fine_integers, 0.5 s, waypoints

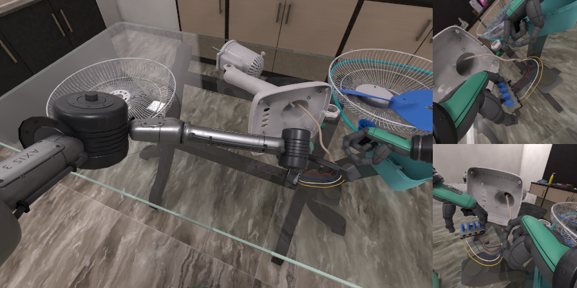R 540 -243 49, -18 59 -79, 79 56 24, 0, tips 17 40 104, 22 51 106, 7 45 61, -10 43 55, -22 43 50. L 488 -112 31, 0 0 -100, -95 32 0, 82, tips 15 2 124, 23 -95 126, 6 -95 125, -10 -40 65, -22 -40 57. Camera 128 16 542, 62 14 -77, 20 -98 -2
54032,-24274,4872,-11078,-23679,-6738,0,1671,4029,10380,2155,5106,10604,652,4487,6114,-1022,4303,5489,-2208,4273,5008,48845,-11242,3055,-18243,25557,-64,8226,1491,194,12447,2340,-9523,12575,604,-9541,12523,-980,-3996,6522,-2171,-4005,5654

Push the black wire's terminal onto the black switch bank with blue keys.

54053,-24278,4863,-11094,-23709,-6696,0,1739,3657,10483,1985,5680,10707,652,4364,7003,-1011,4125,6071,-2150,4034,5521,48768,-11151,4591,-18256,25574,-20,8099,1495,133,12427,2345,-9521,12517,704,-9551,12520,-979,-4001,6587,-2086,-4000,5884
